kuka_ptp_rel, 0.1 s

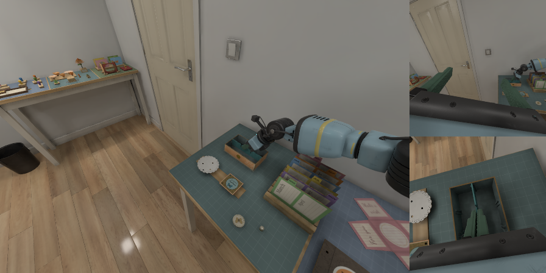R joints 109 31 -109 67 -77 37 -14, 684 -171 50, 38 38 -84, 71 -70 0, 2. L joints 49 64 55 123 -77 85 -16, 338 432 551, 87 -48 -7, -47 -79 -39, 110. Torso joints 433. Base. Head 2 41. Camera 184 3 549, 75 3 -66, 4 -100 0

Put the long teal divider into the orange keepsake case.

R: PTP_REL {A1 -0.36, A2 -0.16, A3 0.01, A4 -0.29, A5 -0.03, A6 -0.24, A7 -0.16}
R: GRIP(0.0)
